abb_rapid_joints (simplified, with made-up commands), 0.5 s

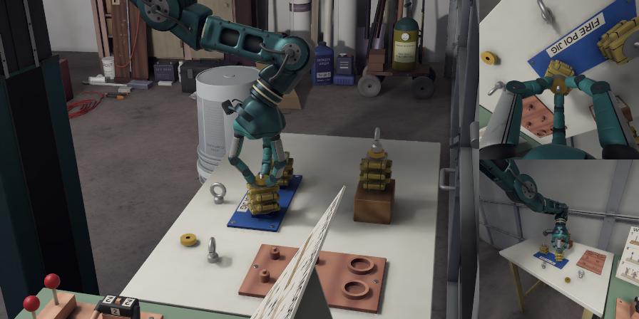R joints -7 41 37 -23 -111 -36, 522 18 91, 0 0 -100, 75 66 0, 24, tips 0 -20 152, 17 10 152, -18 11 152. Torso joints 809. Base. Camera 1071 -977 647, -47 78 -42, 87 49 -5
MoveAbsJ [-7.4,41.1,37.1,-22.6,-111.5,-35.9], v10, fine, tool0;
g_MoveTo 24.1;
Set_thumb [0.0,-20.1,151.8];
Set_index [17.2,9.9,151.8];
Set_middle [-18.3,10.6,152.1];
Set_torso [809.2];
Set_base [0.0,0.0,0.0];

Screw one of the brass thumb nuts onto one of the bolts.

MoveAbsJ [-4.7,46.1,27.0,-9.2,-112.0,-13.5], v150, fine, tool0;
g_MoveTo 7.1;
Set_thumb [0.0,3.2,139.7];
Set_index [-9.1,-5.2,134.6];
Set_middle [9.0,-5.6,133.9];
